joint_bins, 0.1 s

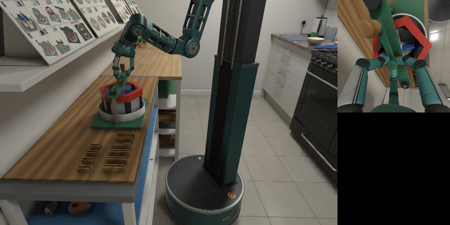R joints -8 11 110 -46 -98 -111, 488 -37 212, 22 -8 -97, -28 95 -14, 20, tips 0 -20 152, 12 7 151, -19 11 151. Torso joints 835. Base. Camera 670 926 527, -35 -81 -47, -92 40 0

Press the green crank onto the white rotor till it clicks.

128 127 127 128 129 129 9 128 128 128 128 128 128 128 128 128 128 128 128 128
